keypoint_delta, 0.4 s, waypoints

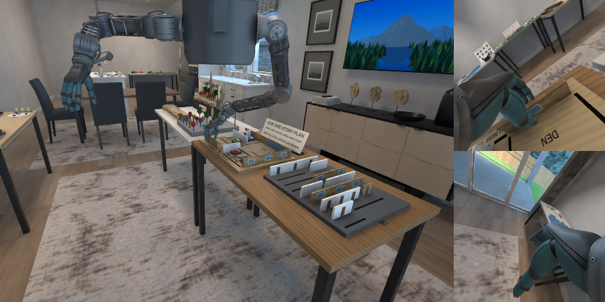R -500 160 829, 0 100 0, 1 0 -100, 96, tips 15 -12 123, 21 106 124, 4 106 125, -13 107 122. L -92 482 1424, -6 100 -3, 90 6 43, 35, tips 15 -22 125, 24 -72 126, 6 -72 126, -10 -41 64. Base. Camera 1366, 1 37 93, 100 -2 0

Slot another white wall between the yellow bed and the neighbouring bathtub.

R500500500 L500494500504500502496500498t500500500i500499500m500499500r500501501 B500500500
